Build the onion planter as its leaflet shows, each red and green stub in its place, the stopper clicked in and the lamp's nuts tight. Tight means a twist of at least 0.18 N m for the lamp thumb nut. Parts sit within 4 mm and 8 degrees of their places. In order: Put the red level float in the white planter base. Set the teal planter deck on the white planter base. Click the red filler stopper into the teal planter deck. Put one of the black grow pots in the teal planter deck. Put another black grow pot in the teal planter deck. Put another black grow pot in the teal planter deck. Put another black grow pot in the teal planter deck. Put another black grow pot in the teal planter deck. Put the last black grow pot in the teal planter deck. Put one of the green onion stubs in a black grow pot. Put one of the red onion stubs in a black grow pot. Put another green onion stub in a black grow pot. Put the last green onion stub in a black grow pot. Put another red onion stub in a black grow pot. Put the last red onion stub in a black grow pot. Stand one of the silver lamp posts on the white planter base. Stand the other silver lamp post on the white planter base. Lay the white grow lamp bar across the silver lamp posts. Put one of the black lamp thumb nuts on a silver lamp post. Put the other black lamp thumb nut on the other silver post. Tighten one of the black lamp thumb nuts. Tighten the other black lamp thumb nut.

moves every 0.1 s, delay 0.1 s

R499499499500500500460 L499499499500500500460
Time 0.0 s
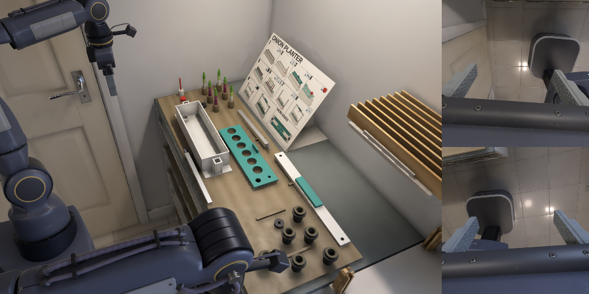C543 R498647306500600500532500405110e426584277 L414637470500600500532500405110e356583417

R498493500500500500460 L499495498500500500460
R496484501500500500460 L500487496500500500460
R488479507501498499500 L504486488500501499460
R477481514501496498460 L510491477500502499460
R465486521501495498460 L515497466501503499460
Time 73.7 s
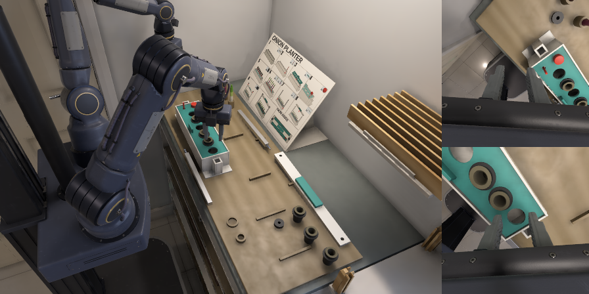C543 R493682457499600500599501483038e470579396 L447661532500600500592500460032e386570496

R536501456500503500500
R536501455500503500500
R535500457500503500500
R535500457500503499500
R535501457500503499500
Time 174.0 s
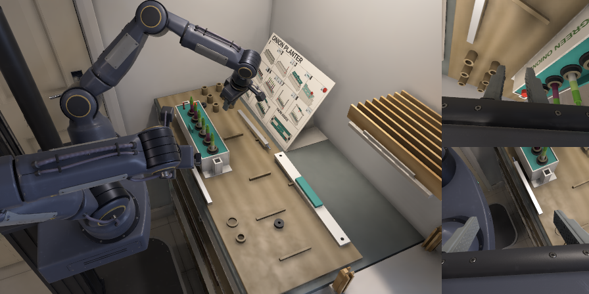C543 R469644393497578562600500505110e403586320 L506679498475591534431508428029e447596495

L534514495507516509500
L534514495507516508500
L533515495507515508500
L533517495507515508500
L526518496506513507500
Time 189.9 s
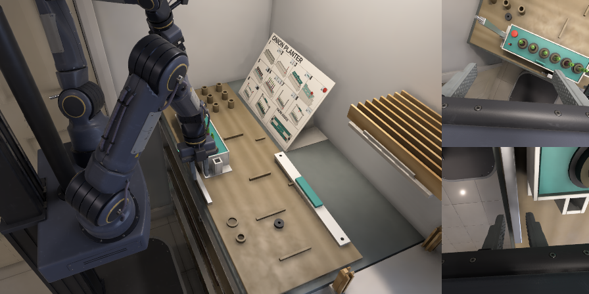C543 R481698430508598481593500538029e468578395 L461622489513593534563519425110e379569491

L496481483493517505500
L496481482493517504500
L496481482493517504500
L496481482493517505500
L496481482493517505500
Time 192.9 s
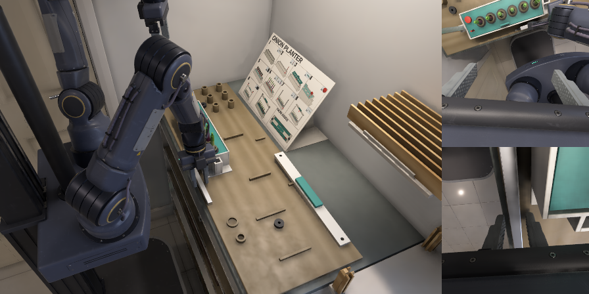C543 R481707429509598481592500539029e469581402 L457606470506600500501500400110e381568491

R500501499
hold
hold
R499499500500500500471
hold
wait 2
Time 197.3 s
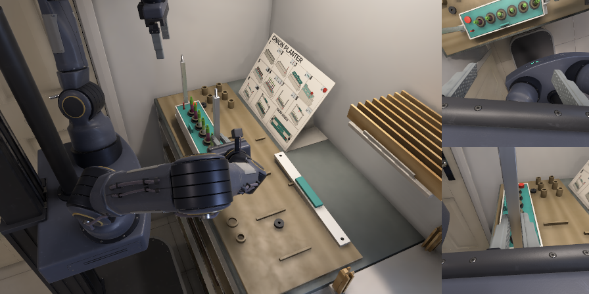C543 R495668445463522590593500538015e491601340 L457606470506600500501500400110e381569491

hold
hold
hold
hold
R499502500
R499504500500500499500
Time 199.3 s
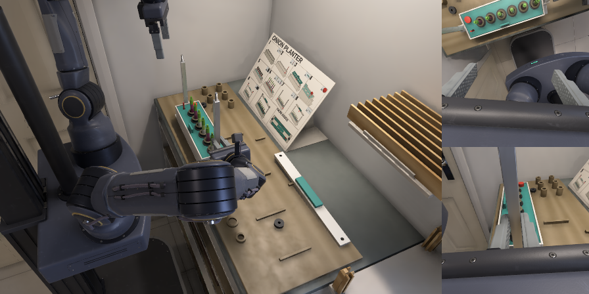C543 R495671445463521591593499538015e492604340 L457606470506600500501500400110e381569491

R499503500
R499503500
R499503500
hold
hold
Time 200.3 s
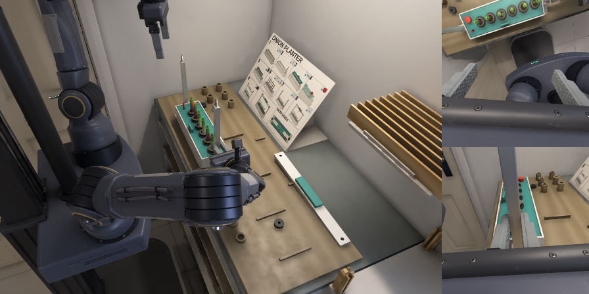C543 R495677445463521591593500538015e495608340 L457606470506600500501500400110e381569491

R499517500
R499514500
R499510500
R499507500
R499503500
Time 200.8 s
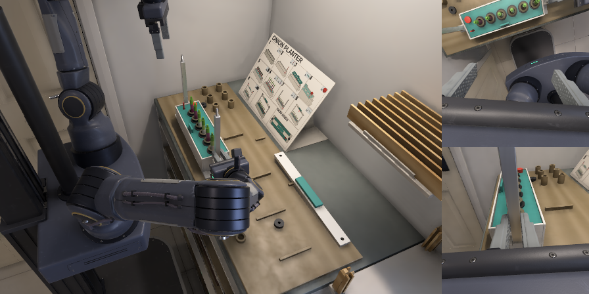C543 R495685445464521591593500537015e499615340 L457606470506600500501500400110e381569491

hold
R499501500
hold
R499501500499500499514
R499501500499500499511
hold
R499501500500500500500
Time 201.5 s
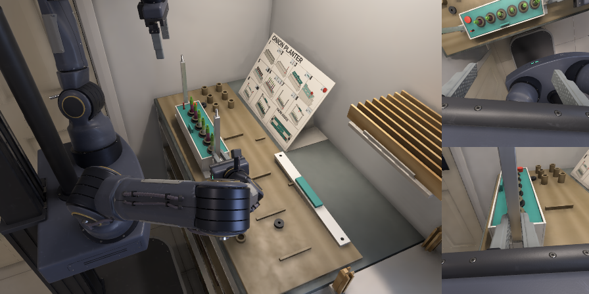C543 R495685445464521591593500537015e499616340 L457606470506600500501500400110e381569491

hold
hold
R499498498 L498498500
R502497491 L495491501500499499500
R506494484 L492485503501497497500
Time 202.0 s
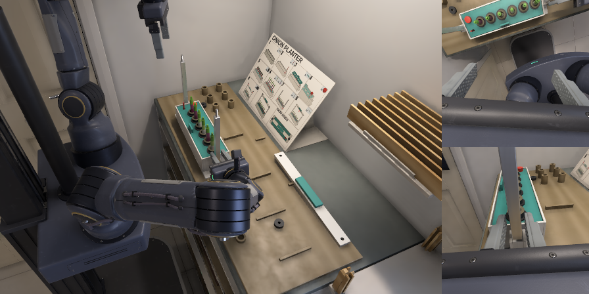C543 R495685444464521591593500537026e499616340 L457606470506600500501500400110e381569491

R507488483 L483486507502494493500
R506484487498500499500 L473492512502490489500
R510488493494500497500 L467497515502487487500
R516494497490499496500 L466498517503486487500
R523501498486499494500 L468499517503487487500
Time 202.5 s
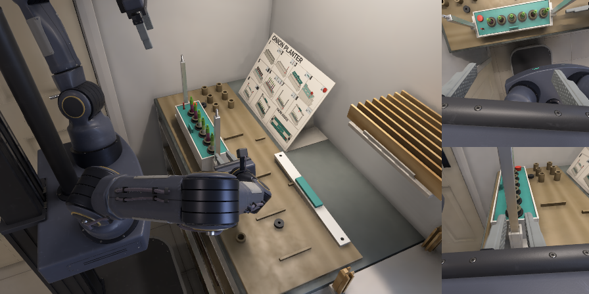C543 R500680438464527589593500537026e494608338 L446601475522597505517502401110e365572491

R527504497483500493518 L469500515502487487500
R528505496482500492500 L474505512502490489500e458519490
R528505496482500492500 L482509508502493493500
R528505496483500492500 L491510503501497497500
R528505496482500492500 L496508501
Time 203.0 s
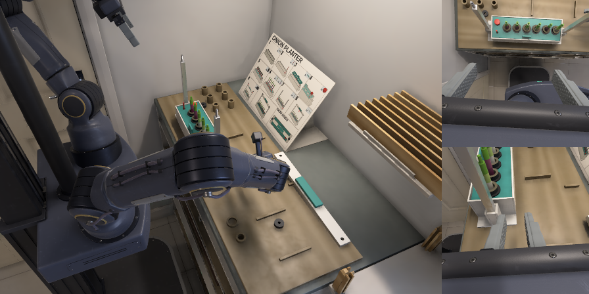C543 R514682436469557576593500538033e491597349 L434604482538592514534500406110e342581487

R528505495482500493500 L499504500
R528504495482500493500 L499501500
R528505495483500492500
R527504495483500492500
R528503494482500492500
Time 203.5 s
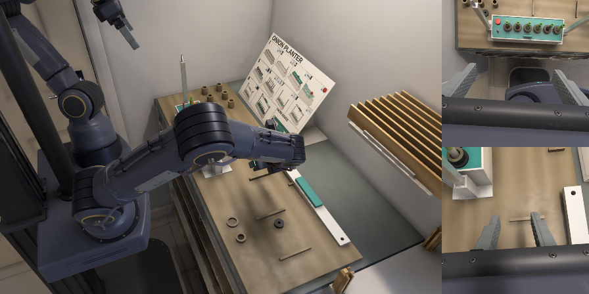C543 R529685433478581554592500538044e491593362 L434605482538592514534500406110e341582487

R528503494483500492500
R529503494482500492500
R528503494482500492500
R529502494482500492500
R528502493483500492500e502509534
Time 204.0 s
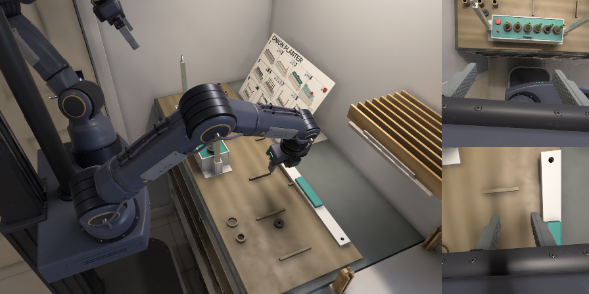C543 R544687430489596525592500538044e492593377 L433605482538592514534500406110e341582487

R529502493483500492500
R528502494483500492500
R528503493482500492500
R527505493483500493500
R520510495487500494500
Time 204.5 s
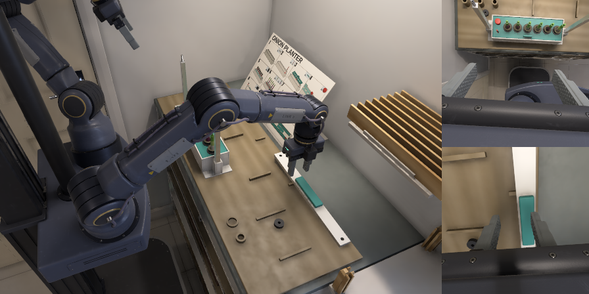C543 R560688426503600494592500539044e493600394 L433605482538592514534500406110e341582487

R512514497492500496500
R505512498
R501509498
hold
hold
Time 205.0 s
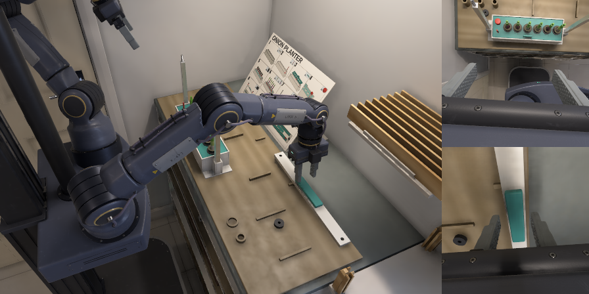C543 R565694425507598484592500538044e496608401 L433605482538592514534500406110e341582487

hold
R500507500
R500515500499499500500
R500517499
R500513499
R499510499
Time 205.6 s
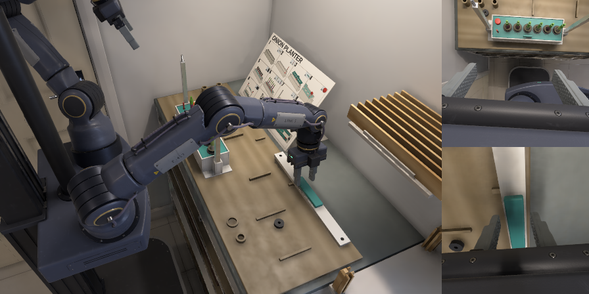C543 R565699426507598483592500539044e497611402 L433605482538592514534500406110e341582487

R499507500
R499503500
hold
hold
hold
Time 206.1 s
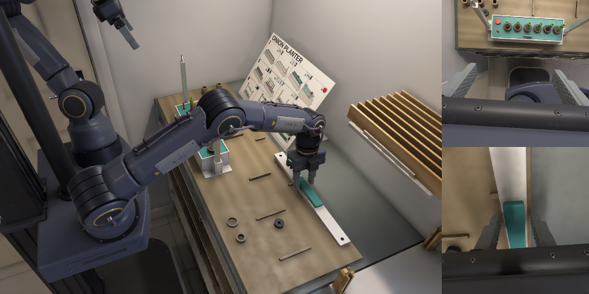C543 R565703426507598483592500539044e498612402 L433605482538592514534500406110e341582487

hold
hold
R500500499
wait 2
R499499499
hold
R499499499500500500460
R499499499500500500460
R499499499500500500460
hold
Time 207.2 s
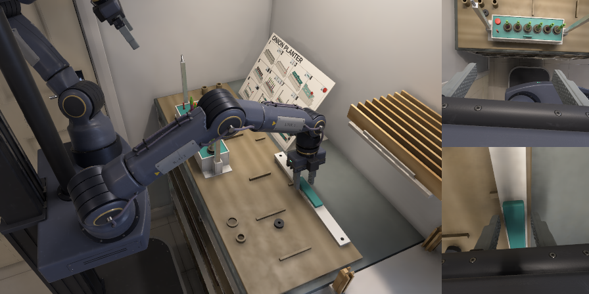C543 R565703425507598483592500539044e498612402 L433605482538592514534500406110e341582487

R500499499500500499470
hold
hold
hold
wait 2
R494491502500503499500
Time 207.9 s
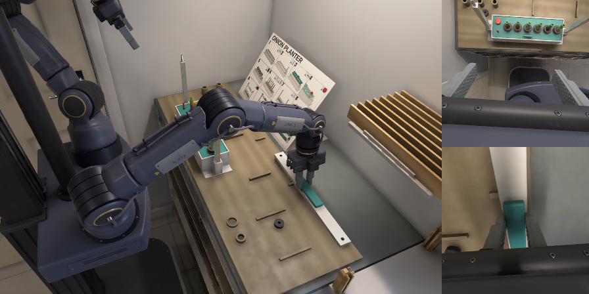C543 R565703425507598483592500539027e498612402 L433605482538592514534500406110e341582487

R489483504500507499500
R480474508499511498500
R473472510498515497500
R469472513498517496500
R468476512498518497500
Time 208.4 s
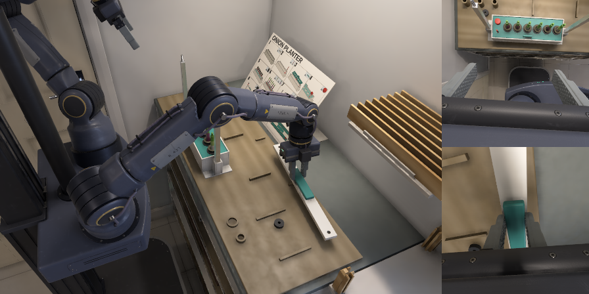C543 R558694429508598481597497525027e491604404 L433605482538592514534500406110e341582487

R468478510499519497500
R468478509499518497500
R468476509499518497500
R467474508499519498500
R468473506500519498500
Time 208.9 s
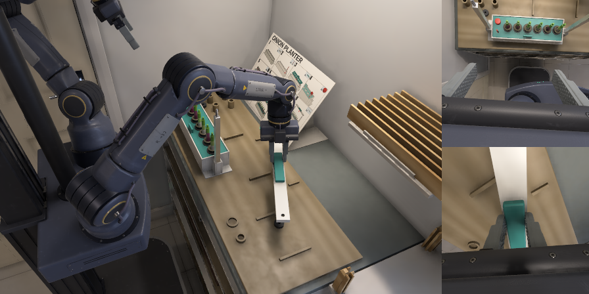C543 R541682435506597477599491491027e479592408 L433605482538592514534500406110e341582487

R468472505500519498500
R469470504501518499500
R469468503501518499500e477484497
R471468502501518500500
R472467502501519500500
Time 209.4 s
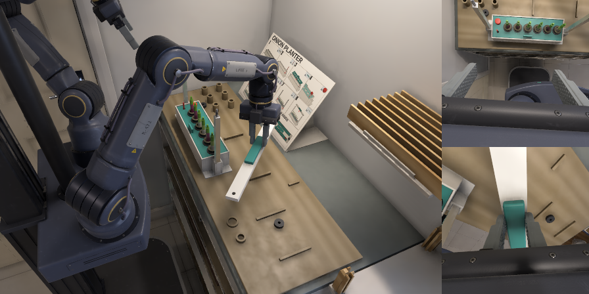C543 R525667438501597477590489458027e467582406 L433605482538592514534500406110e341583487

R473466501501519500500
R474467501501519500500
R476468501501519500500
R478469501501519500500
R481471501501518501500
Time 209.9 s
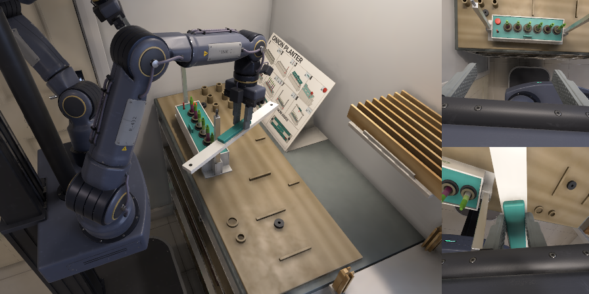C543 R512651439494598479570489430027e457575402 L433605482538592514534500406110e341583487

R483472501501518501500
R486475502501519500500
R487477503502519500500
R489480504502519501500
R491482505501518501500
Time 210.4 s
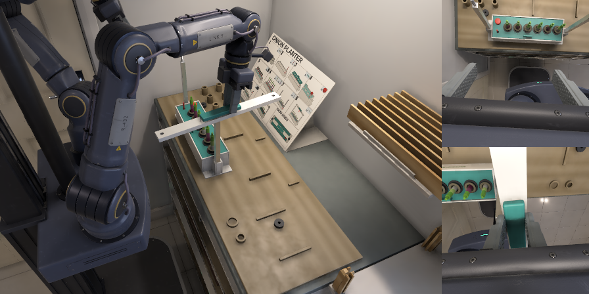C543 R503637441487598485542492410027e452572398 L433605482538592514534500406110e341583487

R492484506501518500500
R493486507501518500500
R493488508501519500500
R494490509502519500500e495500505
R494491510502518500500e494500505
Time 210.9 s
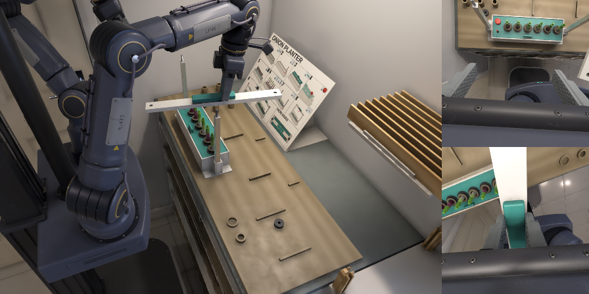C543 R500629445483598492509494401027e450572398 L433605482538592514534500406110e341583487

R493492511501518500500
R493494512501519501500
R493495513501519501500
R492496514501518500500
R490496515501518500500
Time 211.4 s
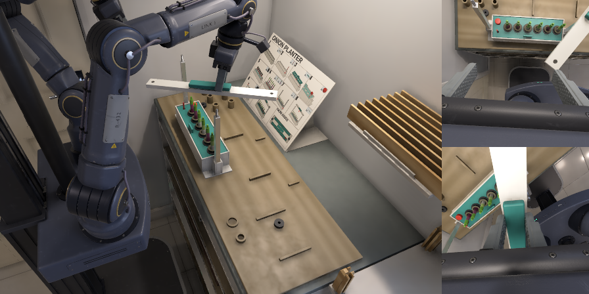C543 R497626452481598501475496403027e448572401 L433605482538592514534500406110e341583487

R490497516502519500500
R490498516502518500500
R489499516501518500500
R489500517501518500500
R488500517501519501500
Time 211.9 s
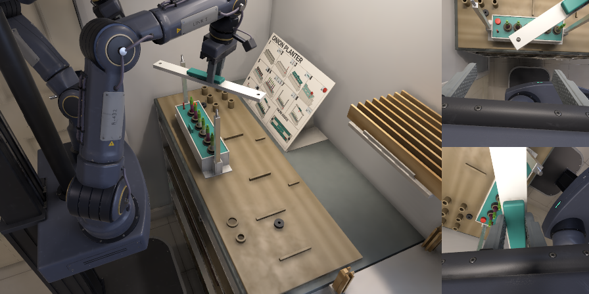C543 R492625461483598509444498417027e443572403 L433605482538592514534500406110e341583487

R488501518502519501500
R488501518502518500500
R487503519501519500500
R486506519501519501500
R487509518501518501500e485503511
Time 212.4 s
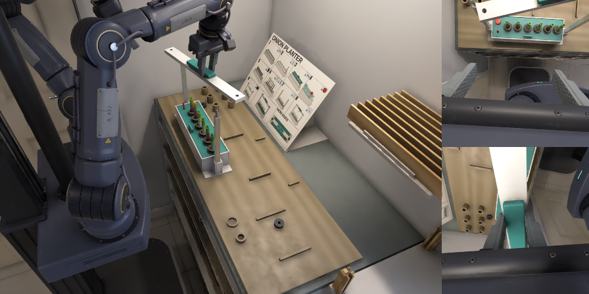C543 R486627471487598516419499442027e438572407 L433605482538592514534500406110e341583487

R490511514501514500500
R492512510501510500500
R495511505501506500500
R498508501
R500504498
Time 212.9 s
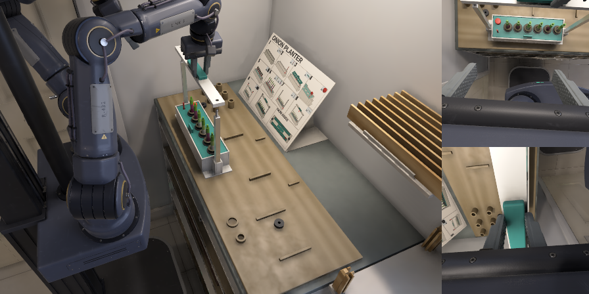C543 R481633479491598519408499462027e432574411 L433605482538592514534500406110e341582487

R500500498
hold
hold
R500504497
R500508496501500499500
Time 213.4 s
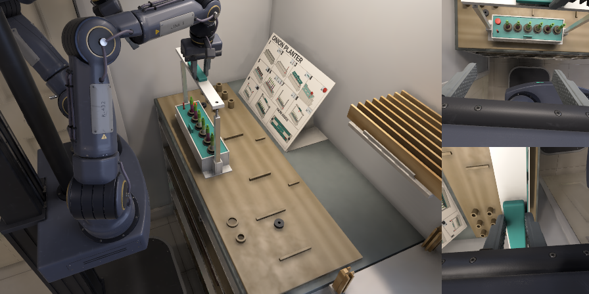C543 R481634479491598520407499462027e432574411 L433605482538592514534500406110e341582487

R499509497
R499506498
R499504498500500499500
hold
R500499499
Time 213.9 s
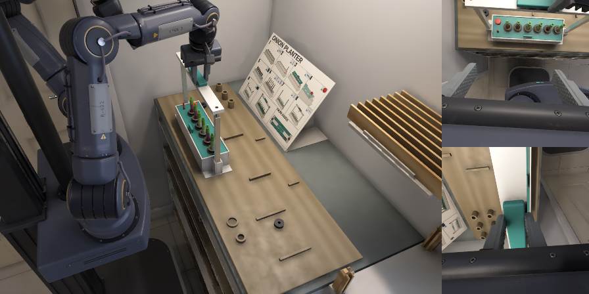C543 R481638478492598520407501462027e431573410 L433605482538592514534500406110e341582487

hold
hold
R500502498
R500506498
R499509498
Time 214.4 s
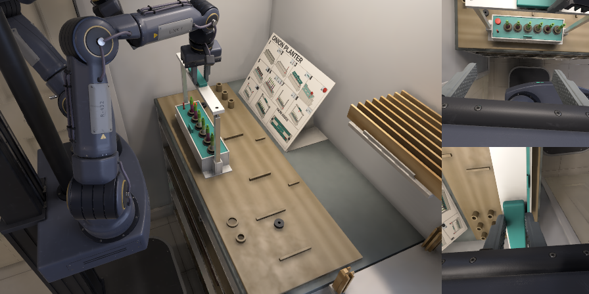C543 R481639478493598520407501462027e431573410 L433605482538592514534500406110e341582487

R499509499
R499507499
R500505498
R500502498
hold
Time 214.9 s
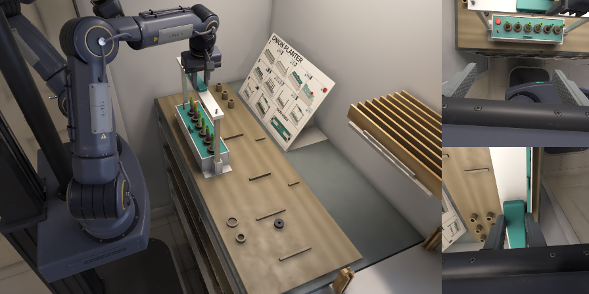C543 R481643478492598520407501462027e431574411 L433605482538592514534500406110e341582487

hold
R500500499499500500515
R500500499499500500511
hold
hold
hold
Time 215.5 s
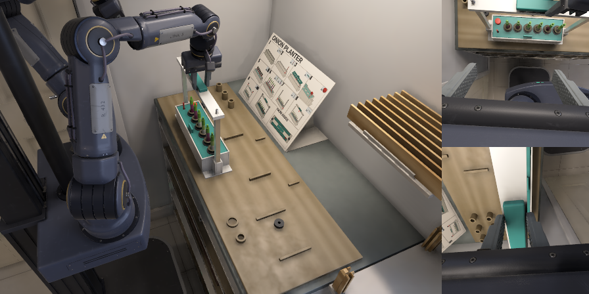C543 R481643478492598520407500462038e431574411 L433605482538592514534500406110e341582487

hold
R499498498 L500499499500500500460
R499490498 L505499506500499501460
R500480497 L510501516500498503460
R502477492500498500500 L517509526499497505500
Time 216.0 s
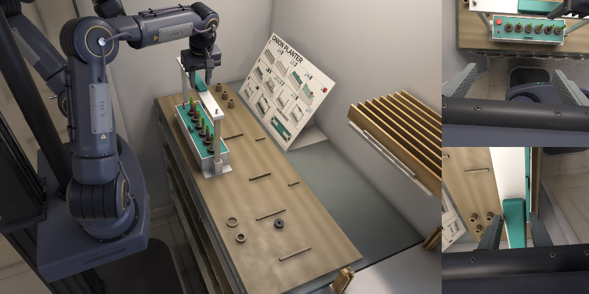C543 R481641478492598520407500462038e431574411 L435605484537592514535500406110e341582487

R504480483499495499500 L521518533499496506460
R508488469498490498500 L523524536499495507460
R511495455498486497500 L524528537498495507464
R514499447497484497500e503488470 L525529536497495507500
R514500444496483497500e503490469 L525529536497495507500
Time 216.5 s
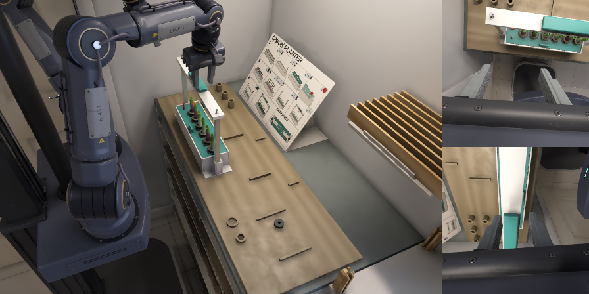C543 R485634463493598516415502448038e432570402 L446617503524596513542502409068e354575487

R513501445496483497500e504491468 L525528535496494507500
R514500445496483497500 L526528535494494507500
R514500445496483496500 L528529532493493507500
R514500445496483496500 L529530529493492507500
R514500444496482497500 L528533526494491508500
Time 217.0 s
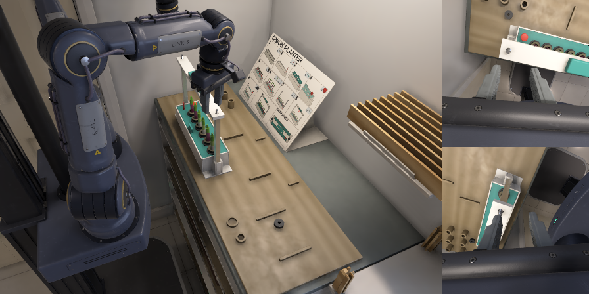C543 R492635435495600508435503424038e434565384 L461632521509600504552499415043e379569491

R514500445496483497500 L528535524494490508500
R513502449496484497500 L527539521495489508500
R511504456496486497500 L525542519496488508500
R507509470497491498500 L522544517495488508500
R504513483499495498500 L519546515494487508500
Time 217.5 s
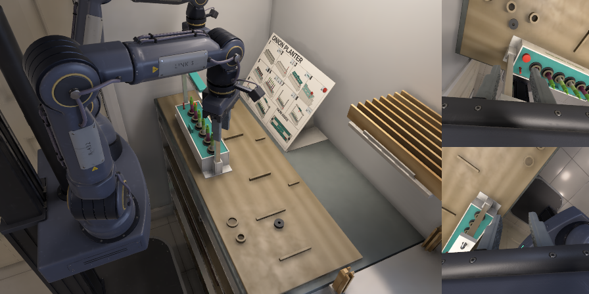C543 R499636410499600501459500409038e437564364 L475652533493600495568500426043e409574499

R501513493499498499500 L513549512493486508500
R499509498 L508549509492486507500
L502550506491486506500
L498549502490486505500
L494548500490487504500
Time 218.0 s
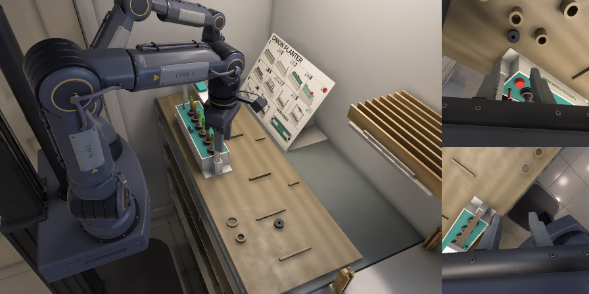C543 R500641407500600500461500408038e438565362 L480678538483596477583502445043e430590509

R499500499 L493544499491489504500
L494534498494493502500
L497523498497497501500
L498514498499499500500
L499509499
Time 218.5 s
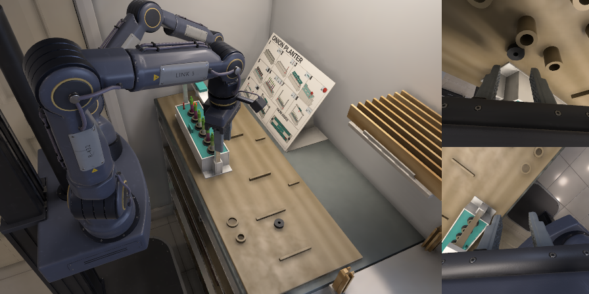C543 R499641407500600500461500408038e438565362 L478697538482591463590500457043e435602517

hold
L500501499
hold
hold
L499507500500503500500
L498514500500506499500
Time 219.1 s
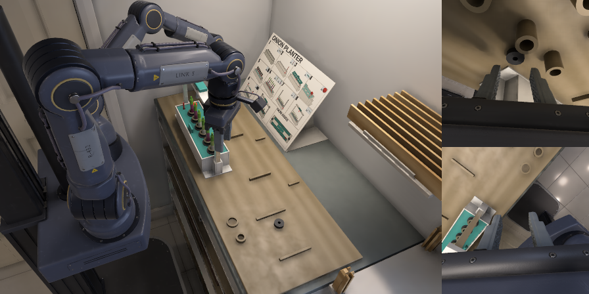C543 R499641407500600500461500408038e438565362 L478699538482591463590500457043e436604518

L499516500500505499500
L499512500
L499510499500501500500
L499507499
L499504499
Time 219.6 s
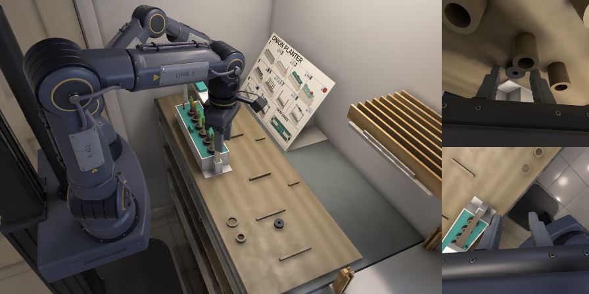C543 R499641407500600500461500408038e438565362 L478706538481591464587499451043e438608519

hold
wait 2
L499499500500500500460
L499499500500500500460
L499499499500500500460
hold
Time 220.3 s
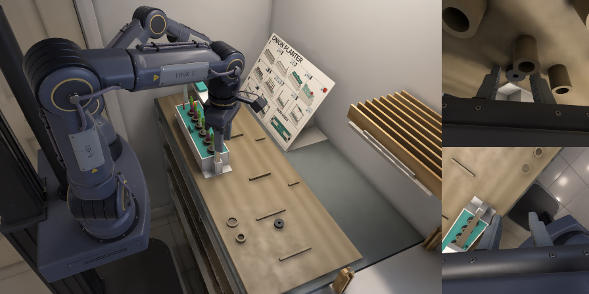C543 R499641407500600500461500408038e438565362 L478707538481591464587499451043e438609520

L500499499500500500468
hold
hold
hold
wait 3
L500489497501497500500
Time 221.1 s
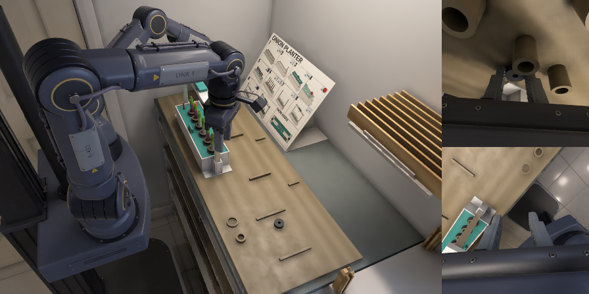C543 R499641407500600500461500408038e438565362 L478707538481591464587499451029e438609520

L502478495501493500500
L505469492501488500500
L507467490501483500500
L507468490501481500500
L507471490501481500500
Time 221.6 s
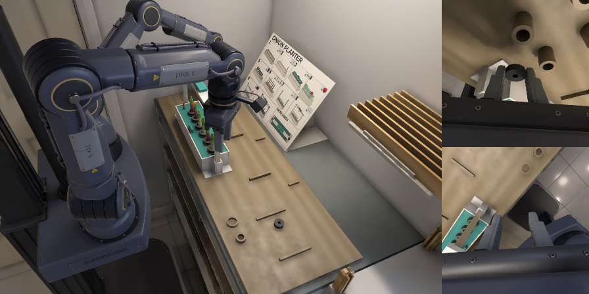C543 R499641407500600500461500408038e438565362 L480695535488592463595500469029e435601516

L507472490501481500500
L507472491502481500500
L506470493502481500500
L505467494501481499500
L504461496501480499500
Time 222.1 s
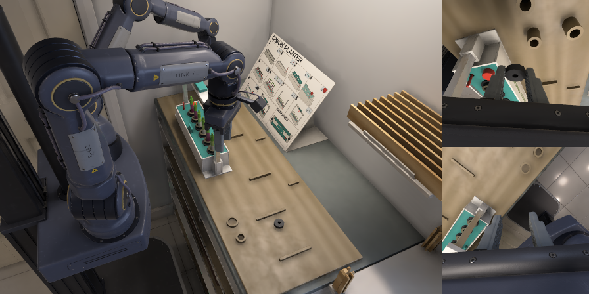C543 R500641407500600500461500408038e438565362 L484680531501593463600501504029e429590511

L502457497501481499500
L497453498501481499500
L492451496500481498500
L488453494500481498500
L485455492500481498500
